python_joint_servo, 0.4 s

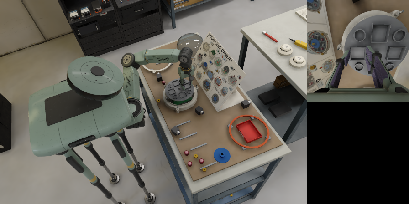R joints -78 107 66 113 64 104 48, 608 122 111, 0 0 -100, -100 -1 0, 42. Torso joints 598. Base. Camera 236 -816 1312, 9 60 -80, 93 -33 -14
arm.servo_j([-1.363, 1.865, 1.156, 1.964, 1.124, 1.818, 0.843])
arm.gripper.move(0.042)
torso.move(0.598)
base.move(0.000, 0.000, 0.000)

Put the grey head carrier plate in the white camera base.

arm.servo_j([-1.366, 1.851, 1.171, 1.981, 1.138, 1.806, 0.839])
arm.gripper.move(0.033)
